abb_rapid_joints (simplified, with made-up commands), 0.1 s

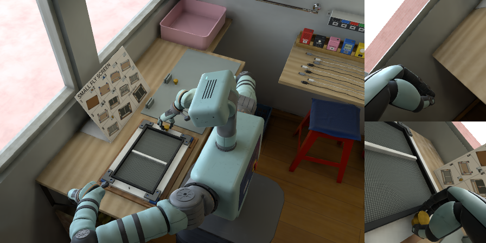R joints 12 71 -30 118 68 -52 27, 401 -299 58, -1 0 -100, 86 51 -1, 21, tips 12 23 104, 18 56 105, 3 56 105. L joints 81 71 -98 113 49 -57 105, 519 250 127, 9 0 -100, -100 1 -9, 0, tips 12 -35 104, 18 -42 105, 4 -41 105. Torso joints 288. Base. Camera -140 699 1384, 28 -60 -75, -91 -42 0
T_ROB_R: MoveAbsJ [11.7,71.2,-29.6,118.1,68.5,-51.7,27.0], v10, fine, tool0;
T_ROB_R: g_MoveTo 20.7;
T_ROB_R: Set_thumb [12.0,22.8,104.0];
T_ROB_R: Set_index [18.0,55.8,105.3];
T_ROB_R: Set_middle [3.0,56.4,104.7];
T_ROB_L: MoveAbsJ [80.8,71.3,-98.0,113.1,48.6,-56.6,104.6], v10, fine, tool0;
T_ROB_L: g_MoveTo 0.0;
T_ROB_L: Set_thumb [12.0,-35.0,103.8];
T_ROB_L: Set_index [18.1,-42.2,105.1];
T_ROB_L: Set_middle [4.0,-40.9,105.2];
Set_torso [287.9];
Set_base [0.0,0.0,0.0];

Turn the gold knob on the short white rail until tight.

T_ROB_R: MoveAbsJ [8.3,63.0,-25.6,123.6,51.0,-70.4,62.6], v400, fine, tool0;
T_ROB_R: g_MoveTo 5.7;
T_ROB_R: Set_thumb [13.7,36.4,101.0];
T_ROB_R: Set_index [17.1,46.0,102.4];
T_ROB_R: Set_middle [3.3,53.1,103.8];
T_ROB_L: Set_thumb [13.0,-38.8,102.8];
T_ROB_L: Set_index [18.1,-39.3,104.2];
T_ROB_L: Set_middle [4.0,-39.9,104.8];
Set_base [0.0,0.1,0.0];
